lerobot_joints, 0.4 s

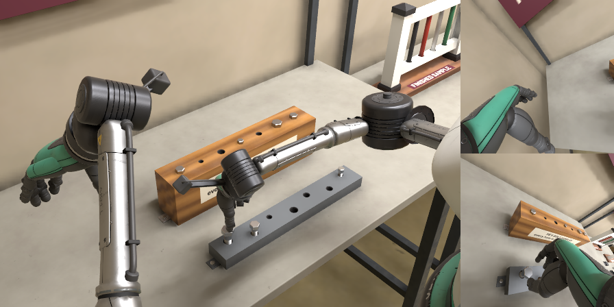R joints 79 36 -80 102 43 -109 111, 519 -157 98, -1 0 -100, 60 -80 0, 22, tips 15 21 124, 15 73 125, 6 43 74, -10 40 66, -21 39 59. L joints 98 35 -60 89 63 -97 45, 577 144 354, 0 0 -100, -100 0 0, 96, tips 15 12 123, 21 -106 124, 4 -106 125, -13 -107 122, -28 -104 102. Torso joints 278. Base. Camera 132 515 837, 39 -70 -60, -88 -48 -1
{"right_j1.pos": 78.7, "right_j2.pos": 35.7, "right_j3.pos": -79.8, "right_j4.pos": 102.4, "right_j5.pos": 43.3, "right_j6.pos": -109.3, "right_j7.pos": 110.9, "right_grip.pos": 23, "right_thumb_x.pos": 14.7, "right_thumb_y.pos": 21.4, "right_thumb_z.pos": 124.4, "right_index_x.pos": 15.1, "right_index_y.pos": 72.6, "right_index_z.pos": 125.1, "right_middle_x.pos": 6.0, "right_middle_y.pos": 43.5, "right_middle_z.pos": 74.2, "right_ring_x.pos": -9.8, "right_ring_y.pos": 40.3, "right_ring_z.pos": 66.2, "right_little_x.pos": -21.0, "right_little_y.pos": 39.1, "right_little_z.pos": 59.5, "left_j1.pos": 98.2, "left_j2.pos": 35.5, "left_j3.pos": -60.2, "left_j4.pos": 89.0, "left_j5.pos": 62.6, "left_j6.pos": -97.1, "left_j7.pos": 44.5, "left_grip.pos": 100, "left_thumb_x.pos": 15.1, "left_thumb_y.pos": 12.0, "left_thumb_z.pos": 123.1, "left_index_x.pos": 21.1, "left_index_y.pos": -105.7, "left_index_z.pos": 124.2, "left_middle_x.pos": 4.0, "left_middle_y.pos": -106.2, "left_middle_z.pos": 125.3, "left_ring_x.pos": -12.5, "left_ring_y.pos": -106.9, "left_ring_z.pos": 121.5, "left_little_x.pos": -28.1, "left_little_y.pos": -104.4, "left_little_z.pos": 102.2, "t1.pos": 278.2, "forward.pos": 0.0, "left.pos": 0.0, "turn_left.pos": 0.0}

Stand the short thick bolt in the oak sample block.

{"right_j1.pos": 77.7, "right_j2.pos": 35.7, "right_j3.pos": -80.3, "right_j4.pos": 102.1, "right_j5.pos": 42.4, "right_j6.pos": -108.3, "right_j7.pos": 111.4, "right_grip.pos": 22, "right_thumb_x.pos": 14.8, "right_thumb_y.pos": 21.2, "right_thumb_z.pos": 124.4, "right_index_x.pos": 15.0, "right_index_y.pos": 72.5, "right_index_z.pos": 125.0, "right_middle_x.pos": 5.7, "right_middle_y.pos": 43.7, "right_middle_z.pos": 73.7, "right_ring_x.pos": -9.8, "right_ring_y.pos": 40.4, "right_ring_z.pos": 65.9, "right_little_x.pos": -21.6, "right_little_y.pos": 39.1, "right_little_z.pos": 59.6, "left_j1.pos": 98.2, "left_j2.pos": 35.5, "left_j3.pos": -60.2, "left_j4.pos": 88.9, "left_j5.pos": 62.6, "left_j6.pos": -97.0, "left_j7.pos": 44.5, "left_grip.pos": 100, "left_thumb_x.pos": 15.1, "left_thumb_y.pos": 12.0, "left_thumb_z.pos": 123.1, "left_index_x.pos": 21.1, "left_index_y.pos": -105.7, "left_index_z.pos": 124.2, "left_middle_x.pos": 4.0, "left_middle_y.pos": -106.2, "left_middle_z.pos": 125.3, "left_ring_x.pos": -12.5, "left_ring_y.pos": -106.9, "left_ring_z.pos": 121.5, "left_little_x.pos": -28.1, "left_little_y.pos": -104.4, "left_little_z.pos": 102.2, "t1.pos": 278.1, "forward.pos": 0.0, "left.pos": 0.0, "turn_left.pos": 0.0}
